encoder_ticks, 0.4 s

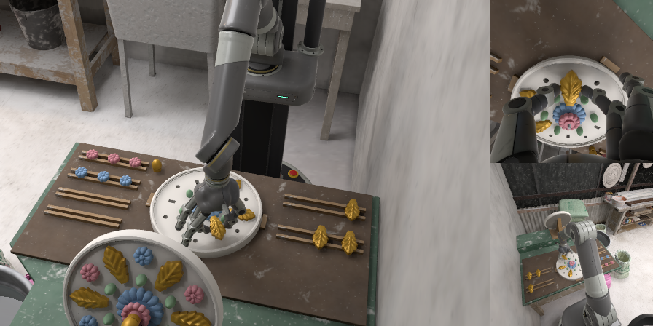R joints 3 37 0 100 -14 51 47, 620 -27 849, -1 0 -100, 46 -89 0, 37, tips 0 -32 176, 30 95 176, 0 28 178, -30 95 176. Torso joints 713. Camera 1484 138 1959, -70 -8 -70, -16 99 4
2083,2467,2052,3185,1893,2626,2579,37,0,-32,176,30,95,176,0,28,178,-30,95,176,713

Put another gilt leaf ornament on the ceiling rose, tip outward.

2084,2468,2052,3189,1897,2614,2583,23,0,-22,173,30,94,176,0,12,174,-30,95,176,713
